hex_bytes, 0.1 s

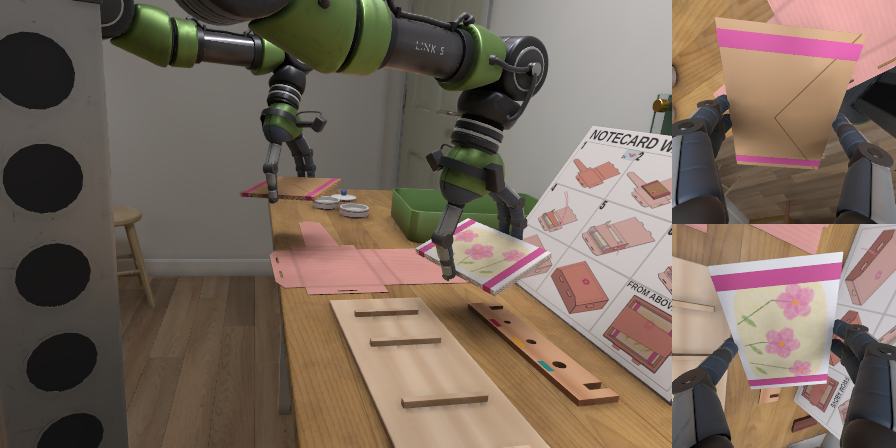R 208 201 645, 29 93 24, 80 -37 47, 100, tips 0 -59 146, 12 58 147, -12 58 147. L -78 184 944, 14 98 10, -41 15 -90, 109, tips 0 62 147, 12 -64 148, -12 -64 148. Base. Camera 307, 1 26 96, 100 -5 0

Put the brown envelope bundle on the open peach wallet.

7FF7FD7FD80080080053780080080080080080080080080082780C81083483DA45402800800800800800800800800800800800800
